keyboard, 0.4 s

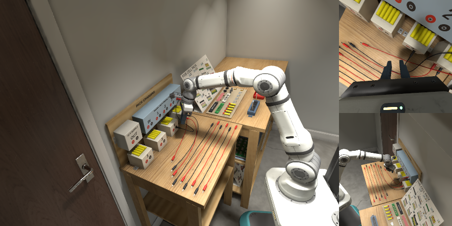R -7 686 948, -29 96 -5, -11 1 99, 21. Base. Camera 821, -7 55 83, 99 12 0

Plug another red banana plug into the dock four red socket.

> a21 f10 s45 k1 q16 j1
